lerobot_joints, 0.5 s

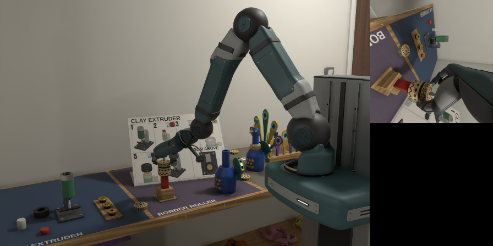R joints 54 24 134 -35 -61, 346 -436 944, -13 -72 -68, 98 -18 0, 28, tips 14 16 124, 15 73 126, 6 45 63. Torso joints 634. Base. Camera 694 746 1328, -34 -92 -19, -94 35 -2
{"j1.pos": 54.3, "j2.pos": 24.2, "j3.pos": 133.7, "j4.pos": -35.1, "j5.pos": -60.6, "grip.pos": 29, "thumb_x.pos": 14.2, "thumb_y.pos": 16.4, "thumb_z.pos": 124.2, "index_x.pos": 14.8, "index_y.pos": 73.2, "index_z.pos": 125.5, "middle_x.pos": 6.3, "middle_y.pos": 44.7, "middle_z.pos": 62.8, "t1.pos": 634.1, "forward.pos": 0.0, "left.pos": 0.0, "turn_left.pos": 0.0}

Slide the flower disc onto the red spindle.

{"j1.pos": 54.3, "j2.pos": 25.4, "j3.pos": 133.6, "j4.pos": -36.1, "j5.pos": -60.6, "grip.pos": 13, "thumb_x.pos": 14.8, "thumb_y.pos": 23.9, "thumb_z.pos": 123.7, "index_x.pos": 15.8, "index_y.pos": 66.7, "index_z.pos": 124.5, "middle_x.pos": 6.3, "middle_y.pos": 44.8, "middle_z.pos": 62.7, "t1.pos": 634.2, "forward.pos": 0.1, "left.pos": 0.0, "turn_left.pos": 0.0}
